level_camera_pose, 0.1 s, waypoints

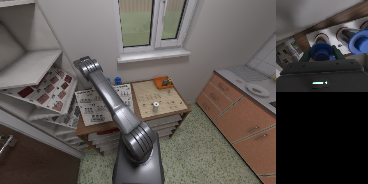R -436 629 751, 0 100 0, 100 0 -9, 70. Base. Camera 777, 0 72 69, 100 0 0
R391657438500600500600500491070 B500500500

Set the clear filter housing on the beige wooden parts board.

R391657438500600500584500554060
